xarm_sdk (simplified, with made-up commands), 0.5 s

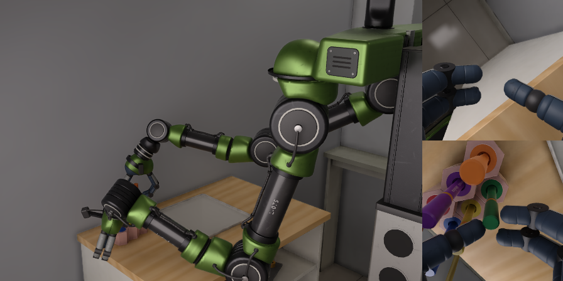R 704 162 124, 0 0 -100, -51 -86 0, 11, tips 0 -15 130, 12 15 131, -12 10 130. L 561 415 93, 32 17 -93, 70 -70 11, 19, tips 0 19 130, 12 -18 131, -12 -17 131. Base. Camera -430 1055 781, 64 -70 -31, -73 -68 1
right.set_servo_cartesian([703.9, 162.4, 124.3, -179.9, -0.3, -30.7])
right.set_gripper_position(74)
right.move_thumb(0.0, -15.3, 129.6)
right.move_index(11.5, 15.4, 131.2)
right.move_middle(-11.5, 10.0, 129.9)
left.set_servo_cartesian([561.1, 415.2, 92.9, 173.2, -19.8, 47.5])
left.set_gripper_position(131)
left.move_thumb(0.0, 19.1, 129.8)
left.move_index(11.5, -17.5, 130.9)
left.move_middle(-11.5, -17.5, 130.5)
base.move(0.0, 0.0, 0.0)

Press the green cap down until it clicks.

right.set_servo_cartesian([702.8, 151.3, 143.6, -179.9, -0.3, -30.7])
right.set_gripper_position(131)
right.move_thumb(0.0, -19.2, 129.9)
right.move_index(11.5, 17.4, 131.2)
right.move_middle(-11.5, 17.8, 130.6)
left.set_servo_cartesian([561.1, 415.0, 93.0, 173.2, -19.8, 47.5])
left.set_gripper_position(130)
left.move_thumb(0.0, 19.3, 130.5)
left.move_index(11.5, -17.3, 130.7)
left.move_middle(-11.5, -17.8, 130.4)
base.move(0.0, 0.2, 0.0)
